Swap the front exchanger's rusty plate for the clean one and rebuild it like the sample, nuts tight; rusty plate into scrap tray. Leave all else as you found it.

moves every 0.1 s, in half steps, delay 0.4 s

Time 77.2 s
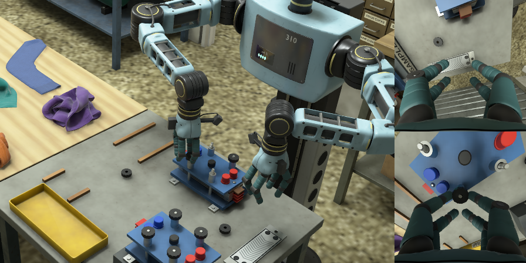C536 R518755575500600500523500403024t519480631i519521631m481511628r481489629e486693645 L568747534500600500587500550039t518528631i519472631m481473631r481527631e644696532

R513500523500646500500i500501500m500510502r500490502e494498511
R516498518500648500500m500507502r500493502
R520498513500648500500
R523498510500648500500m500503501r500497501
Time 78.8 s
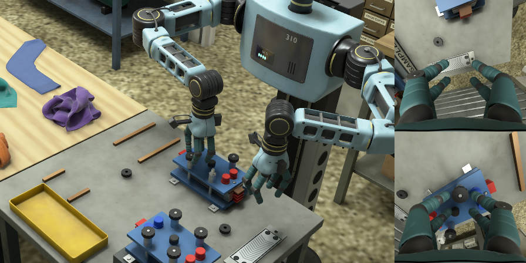C536 R527755577500600500481500598035t519474631i519525631m481524631r481475631e487696642 L568747534500600500587500550039t518528631i519472631m481473631r481527631e644696532

R482500491499648502500
R478500495500648500500
R477500500500646500500
R477498507500646500500
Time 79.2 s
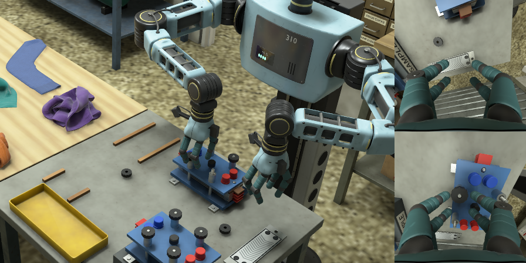C536 R526755574500600500556500583035t519474631i519525631m481524631r481475631e489696640 L568747533500600500587500550039t518528631i519472631m481473631r481527631e644696532

R480498510500636500500t500505500i500495500m500496500r500505500
R484498510499616502500
R490500510499582502500t500505500i500495500m500496500
R494500508500546500500t500501500i500499500m500499500r500501500
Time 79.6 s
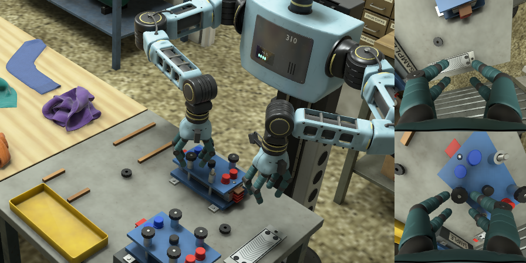C536 R522755572500600500600500497035t519474631i519525631m481524631r481475631e489697641 L568747534500600500587500550039t518528631i519472631m481473631r481527631e644696532

Rt500508497i500487496m500488496r500512496
Rt500519492i500472487m500473487r500527487
Rt500526487i500462477m500464478r500536478
Rt500523489i500465480m500474485r500526484
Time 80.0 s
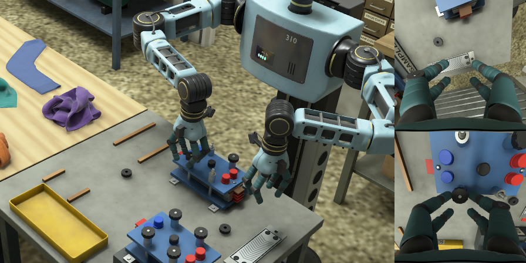C536 R519755573499600500573501431027t519478631i519521631m481521631r481480631e487698643 L568747534500600500587500550039t518528631i519472631m481473631r481527631e644696532

Rt500522491i500467483m500483491r500518491
Rt500520492i500469484m500485492r500515492
Rt500519493i500470486m500486493r500514493
Rt500518494i500472487m500488494r500512494
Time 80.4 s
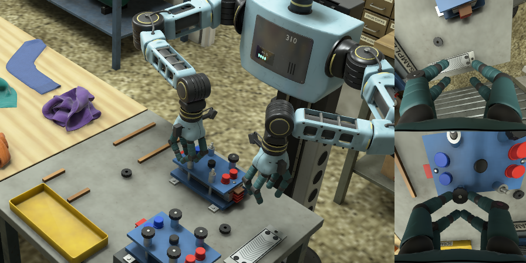C536 R519755573500600500567500425022t519481630i519519630m481506625r481495625e487698643 L568747533500600500587500550039t518528631i519472631m481473631r481527631e644696532

Rt500516494i500474489m500489495r500510495
Rt500515495i500476490m500491496r500509496
Rt500513495i500479491m500494497r500506497
Rt500512496i500481493m500496498r500504498
R500500503500494500500t500510497i500483494m500498499r500502499
R503498500500470500500i500484495m500499500
R508498496500440500500t500509498r500501500
R514498496498404499500i500485495m500499500
R519500495498376499500t500508498m500499500r500501500
R522500497498360499500i500487495m500501500r500499500
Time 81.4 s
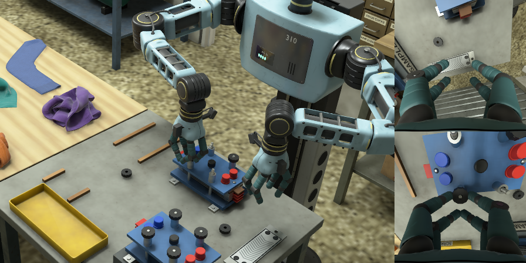C536 R519755573500600500567500426023t519481630i519520631m481507626r481494627e487698643 L568747534500600500587500550039t518528631i519472631m481473631r481527631e644696532

R523498503499354502500t500506498i500489497m500502501r500497501
R524498509499354502500i500491497m500504501r500496501
R523500513500354500500t500505498
R519500518500352500500t500506499i500490497m500502501r500499501
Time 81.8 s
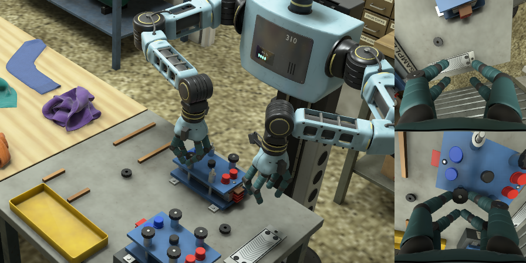C536 R520755572500600500591500458023t519481631i519520631m481507627r481493627e488698642 L568747533500600500587500550039t518528631i519472631m481473631r481527631e644696532

R517500521500352500500t500509498i500487496m500497499r500503499
R511498524500352500500t500512496i500483494m500492497r500508497
R506498525501354498500
R500500526501354498500t499511497i500486495m500497499r500503499e490486513
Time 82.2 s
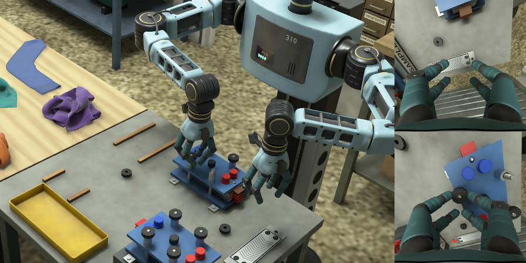C536 R525755573500600500585500552024t519480631i519519631m481510628r481490628e489697640 L568747533500600500587500550039t518528631i519472631m481473631r481527631e644696532

R497500526500354500500t499509497i500488496m500501500r500499500e489488517 Le498494499
R491498524500352500500t499508498i500489497m500502501r500498501
R487498523500352500500t500507498i500490497m500503501r500497501
R482500519501352498500t500506498i500490497r500497501
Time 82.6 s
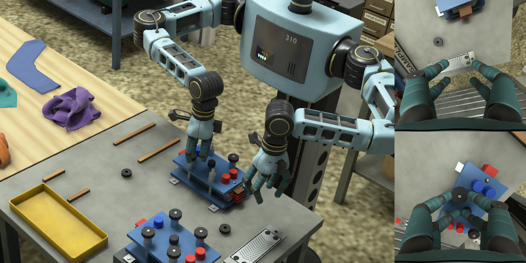C536 R527755576500600500512500599023t519480631i519519631m481507627r481494627e488696642 L568747534500600500587500550039t518528631i519472631m481473631r481527631e644696532

R480500515500354500500i500490497m500502501
R479500511500354500500
R478500505500352500500t500508498i500488496m500499500r500501500
R477500500500352500500i500486495m500497499r500503499
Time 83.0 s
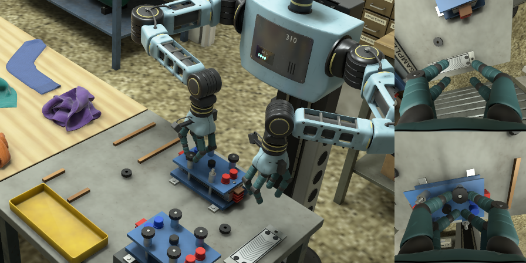C536 R525755580500600500430500572023t519480631i519520631m481509628r481492628e486694645 L568747534500600500587500550039t518528631i519472631m481473631r481527631e644696532

R479498494500352500500t500508498
R482498491500352500500
R486500486500352500500t499507498i500488496m500501500r500499500
R490500484500352500500t499505499i501489497m500502501r500498501
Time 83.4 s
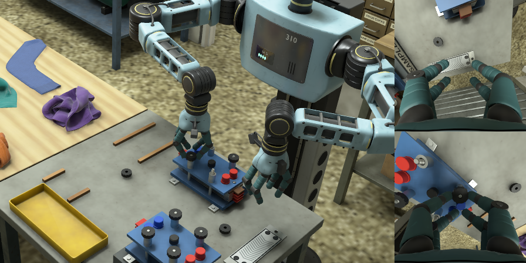C536 R522755581500600500400500491023t519480631i519520631m481510628r481490628e484693647 L568747533500600500587500550039t518528631i519472631m481473631r481527631e644696532

R494500482500356500500i501490497m500504501r500496501
R498498483499374502500t500504499i501491497
R500500487499404502500t500503500i500493498r500498501
R500500497499464502500t500501500i500497500m500499500r500501500
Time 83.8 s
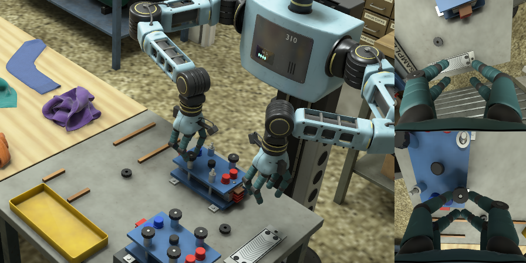C536 R519755579500600500445500416023t519481631i519520631m481508628r481492627e484693647 L568747533500600500587500550039t518528631i519472631m481473631r481527631e644696532

R499500507500528500500t500499500i500501500
R499500517500586500500t500497500i500503500m500501500r500499500
R501500521500622500500t500495500i500505500m500504500r500496500e493496512
R504498524500640500500t500494499i500505499m500511501r500489501
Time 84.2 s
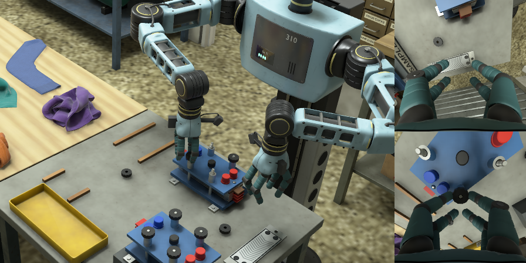C536 R518755576500600500519500402024t518481631i519521631m481511629r481489628e486693645 L568747533500600500587500550039t518528631i519472631m481473631r481527631e644696532

R510498523500646500500t500497500m500511502r500488502
R515498520500648500500i500500499m500510502r500490502
R519500518500648500500i500499500r500493501
R521500512500648500500m500504501r500496501
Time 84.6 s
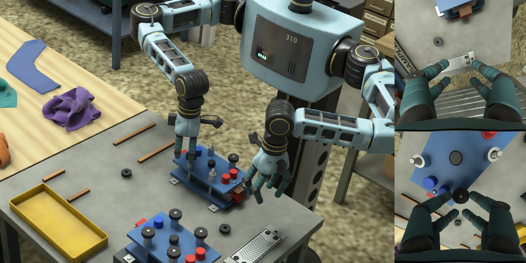C536 R518755577500600500483500401030t518478631i519524632m481512629r481489629e485693646 L568747534500600500587500550039t518528631i519472631m481473631r481527631e644696532

R522500507500648500500
R524498501500646500500
R524498499500646500500i500499500
R522498492500648500500
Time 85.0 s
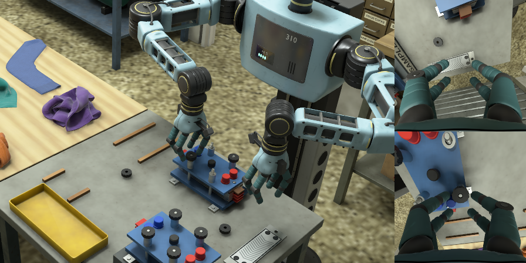C536 R520755581500600500413500451036t518475631i519526631m481523630r481477630e484693648 L568747534500600500587500550039t518528631i519472631m481473631r481527631e644696532

R520500488500648500500e512498479
R515500484500648500500e513498477
R509500482500646500500e511504483
R503498480500646500500e512504481
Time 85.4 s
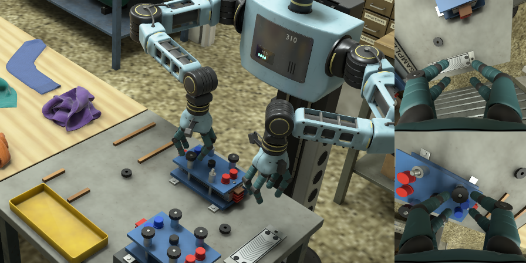C536 R524755581500600500407500537035t518475631i519526631m481525631r481475631e485694646 L568747534500600500587500550039t518528631i519472631m481473631r481527631e644696532

R500498480500648500500e511508486
R495500481500648500500e509508489
R491498483499648502500
R486500486499646502500
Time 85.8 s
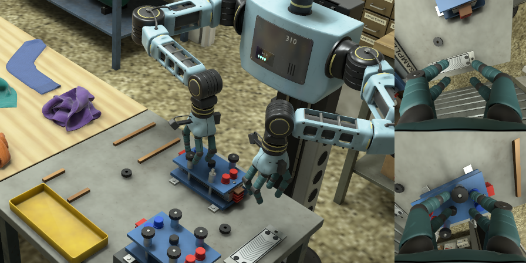C536 R527755578501600500471500596034t518475631i519525631m481525631r481475631e487695643 L568747533500600500587500550039t518528631i519472631m481473631r481527631e644696532

R481498488500646500500
R479500494500646500500
R478500498500648500500
R478500503500648500500
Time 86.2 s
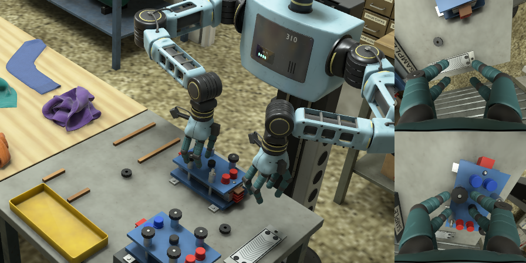C536 R526755574501600500556500583034t518475631i519525631m481525631r481475631e488696641 L568747534500600500587500550039t518528631i519472631m481473631r481527631e644695532

R478498508500644500500t500505500i500495500m500495500r500505500
R481498511500626500500
R486498512500602500500t500505500r500505500
R491500508500562500500t500501500i500499500m500499500r500501500
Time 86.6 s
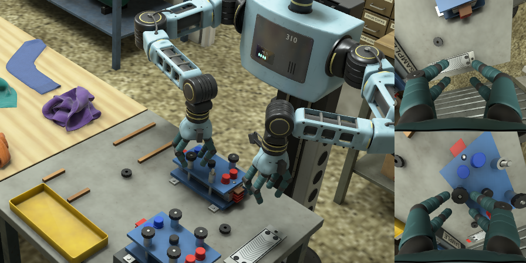C536 R523755572500600500600500508034t518475631i519525631m481525631r481475631e489697641 L568747534500600500587500550039t518528631i519472631m481473631r481527631e644696532

R496500505500530500500t500510496i500484494m500485494r500515494
Rt500520491i500470486m500471486r500528486
Rt500523489i500465481m500468482r500532482
Rt500520491i500469484m500481489r500520489
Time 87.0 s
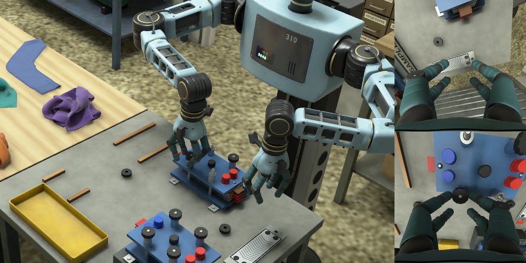C536 R519755573500600500576500435027t518479631i519522631m481521631r481479631e487698643 L568747534500600500587500550039t518528631i519472631m481473631r481527631e644696532

R500498503500494500500t500518493i500472487m500488494r500513494
R504498501500472500500t500517494i500474489m500490496r500510496
R508498496500442500500t500516494i500475489m500491496r500509496
R514498496500404500500t500514495i500477491m500492497r500508497
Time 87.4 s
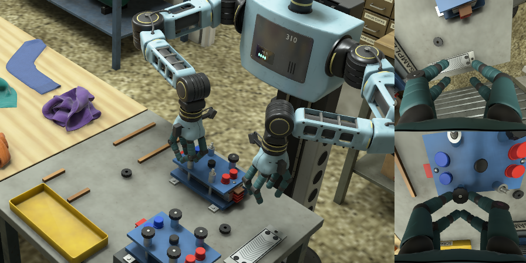C536 R519755573500600500567500426022t518482630i519519630m481505625r481494625e487698643 L568747534500600500587500550039t518528631i519472631m481473631r481527631e644696532

R519498495500376500500t500513496i500479492m500494498r500506498
R524498499499360502500t500512496i500480493m500495498r500505498
R526498503500354500500t500511497i500482494m500497499r500503499
R524498509500352500500t500510497i500484495m500498499r500502499
